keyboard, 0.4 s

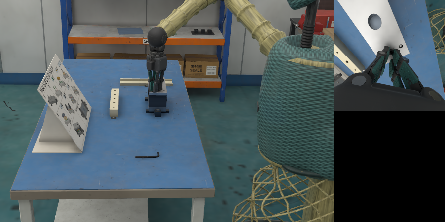R -23 790 1985, 0 100 0, 75 0 -66, 12. Base. Camera 922, 1 42 91, 100 -3 0

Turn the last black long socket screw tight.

> a5 r1 w11 e47 x12
